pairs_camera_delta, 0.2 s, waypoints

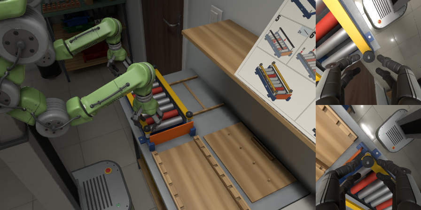R -39 75 930, 6 69 72, -95 -19 26, 39, tips 18 -27 147, 18 28 147, -18 27 146, -18 -27 147. L -192 -172 1205, 6 69 72, -98 -11 18, 39, tips 18 27 147, 18 -27 146, -18 -27 147, -18 27 147. Base. Camera 799, -5 -73 -68

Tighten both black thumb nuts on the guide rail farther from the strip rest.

R: position x=-9 y=+0 z=+1 rotation rx=-1.0 ry=-21.3 rz=-19.9 grip=+1 thumb thumb_x=+0 thumb_y=+0 thumb_z=+0 index index_x=+0 index_y=+0 index_z=+0 middle middle_x=+0 middle_y=+0 middle_z=+0 ring ring_x=+0 ring_y=+0 ring_z=+0 | L: position x=-9 y=+2 z=+0 rotation rx=-1.3 ry=-21.2 rz=-19.7 grip=+1 thumb thumb_x=+0 thumb_y=+0 thumb_z=+0 index index_x=+0 index_y=+0 index_z=+0 middle middle_x=+0 middle_y=+0 middle_z=+0 ring ring_x=+0 ring_y=+0 ring_z=+0 | base forward=+0 left=+0 turn_left=+0.0
